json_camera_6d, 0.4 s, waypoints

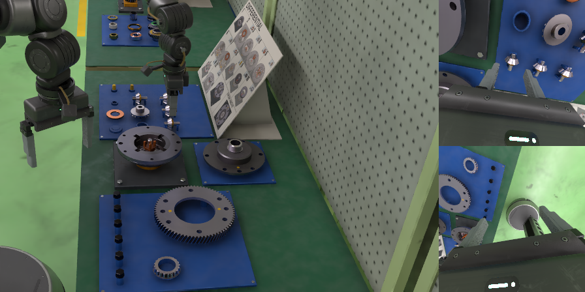R -313 8 1165, -9 83 55, -75 31 -59, 110. L -145 -120 1804, -8 83 55, -17 -56 81, 53. Base. Camera 987, 9 -83 -55
{"right": {"position": [-0.313, 0.008, 1.165], "rotation": [0.661, 0.461, -0.593, -0.746, 0.313, -0.588], "gripper": 0.110}, "left": {"position": [-0.145, -0.120, 1.804], "rotation": [-0.982, 0.026, -0.190, -0.172, -0.557, 0.812], "gripper": 0.053}, "base": [0.000, 0.000, 0.000]}

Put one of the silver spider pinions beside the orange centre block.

{"right": {"position": [-0.313, 0.008, 1.165], "rotation": [0.661, 0.461, -0.593, -0.746, 0.312, -0.589], "gripper": 0.110}, "left": {"position": [-0.145, -0.116, 1.807], "rotation": [-0.982, 0.025, -0.188, -0.170, -0.557, 0.813], "gripper": 0.053}, "base": [0.000, 0.000, 0.000]}
